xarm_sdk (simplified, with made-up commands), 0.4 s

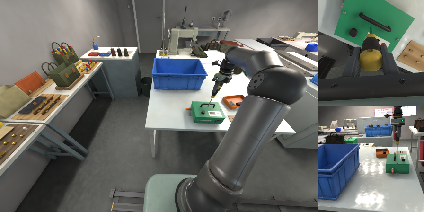R 586 -215 270, 0 0 -100, 51 -86 0, 31. Base. Camera 13 152 702, 69 2 -72, 2 -100 0
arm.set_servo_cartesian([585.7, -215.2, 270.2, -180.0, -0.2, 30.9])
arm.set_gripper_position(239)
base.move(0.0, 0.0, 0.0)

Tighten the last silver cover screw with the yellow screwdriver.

arm.set_servo_cartesian([586.4, -295.5, 270.4, -179.8, -0.3, 83.4])
arm.set_gripper_position(166)
base.move(0.0, -0.1, 0.0)
